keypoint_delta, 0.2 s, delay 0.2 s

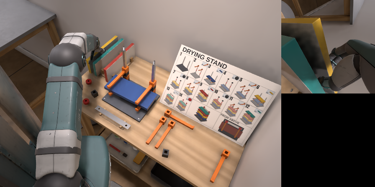R -206 784 910, 51 74 44, -75 13 65, 26, tips 15 26 124, 24 67 125, 6 67 125. Base. Camera 874, 0 79 61, 100 -1 0

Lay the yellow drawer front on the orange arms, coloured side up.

R500501500488501511512497491t500510500i500490500m500495500 B500500500
